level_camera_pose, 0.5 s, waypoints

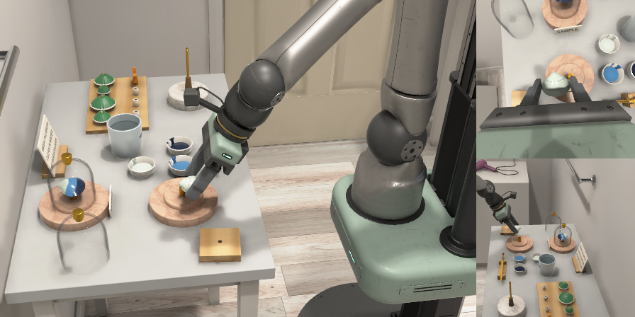R -73 697 914, -53 85 -5, -9 0 100, 54. Camera 777, 1 58 82, 100 -1 0
R482674479447585495491500600054

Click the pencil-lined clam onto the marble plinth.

R477675487447585495489499599044
